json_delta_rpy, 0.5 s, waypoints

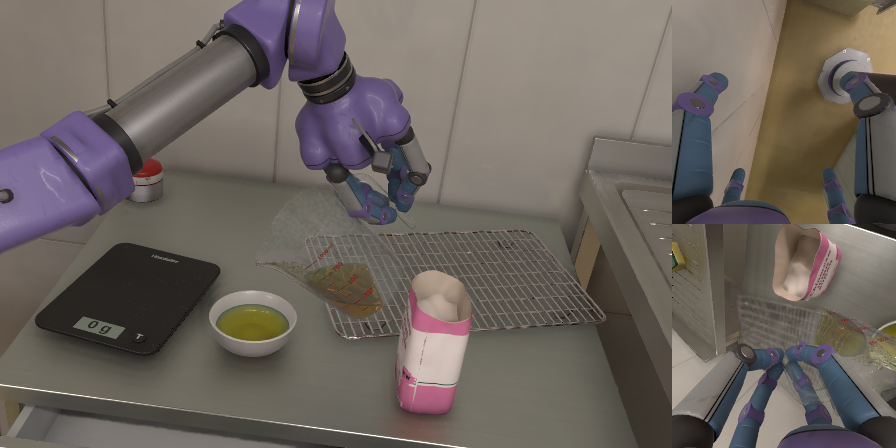R 717 -646 204, 48 -25 -84, -6 95 -32, 9, tips 0 -13 178, 16 1 179, 1 16 178, -12 0 178. L 444 406 267, 0 0 -100, 0 -100 0, 195, tips 0 110 179, 110 0 179, 0 -110 179, -110 0 179. Camera -7 -1020 616, 74 46 -49, 57 -82 10

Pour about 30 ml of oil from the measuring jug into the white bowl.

{"right": {"position": {"x": 18.1, "y": 25.0, "z": 6.5}, "rotation": {"roll": 12.1, "pitch": 9.1, "yaw": -3.4}, "grip": 0.00, "thumb": {"thumb_x": -1.0, "thumb_y": 20.0, "thumb_z": -13.0}, "index": {"index_x": -38.1, "index_y": -7.7, "index_z": -29.1}, "middle": {"middle_x": -4.5, "middle_y": -35.0, "middle_z": -26.0}, "ring": {"ring_x": 27.9, "ring_y": 11.9, "ring_z": -19.0}}, "left": {"position": {"x": 0.0, "y": 0.4, "z": -0.2}, "rotation": {"roll": -0.1, "pitch": 0.0, "yaw": 0.0}}}
